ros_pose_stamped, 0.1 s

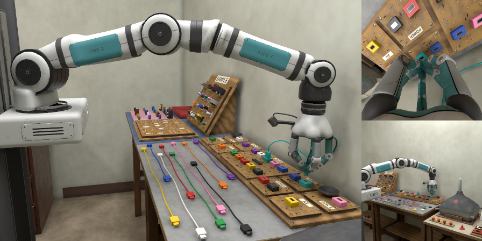R 756 -244 77, -1 0 -100, 100 0 -1, 8, tips 0 -10 144, 14 -1 141, 6 11 141, -7 11 141, -14 -1 141. Base. Camera 237 -888 373, 24 95 -22, 97 -24 0
pose: {position: {x: 0.7556, y: -0.2444, z: 0.0768}, orientation: {x: -0.708, y: -0.706, z: 0.002, w: 0.003}}
gripper: {position: 0.0079}
thumb: {thumb_x: 0.0000, thumb_y: -0.0105, thumb_z: 0.1436}
index: {index_x: 0.0143, index_y: -0.0008, index_z: 0.1408}
middle: {middle_x: 0.0065, middle_y: 0.0108, middle_z: 0.1412}
ring: {ring_x: -0.0067, ring_y: 0.0109, ring_z: 0.1414}
little: {little_x: -0.0145, little_y: -0.0008, little_z: 0.1408}
base: {forward: 0.0000, left: 0.0000, turn_left: 0.000}

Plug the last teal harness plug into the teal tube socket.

pose: {position: {x: 0.7557, y: -0.2450, z: 0.0670}, orientation: {x: -0.708, y: -0.706, z: 0.002, w: 0.003}}
gripper: {position: 0.0000}
thumb: {thumb_x: 0.0000, thumb_y: 0.0052, thumb_z: 0.1335}
index: {index_x: -0.0055, index_y: 0.0001, index_z: 0.1277}
middle: {middle_x: -0.0015, middle_y: -0.0039, middle_z: 0.1301}
ring: {ring_x: 0.0013, ring_y: -0.0038, ring_z: 0.1303}
little: {little_x: 0.0054, little_y: -0.0009, little_z: 0.1277}
base: {forward: -0.0001, left: -0.0001, turn_left: 0.000}
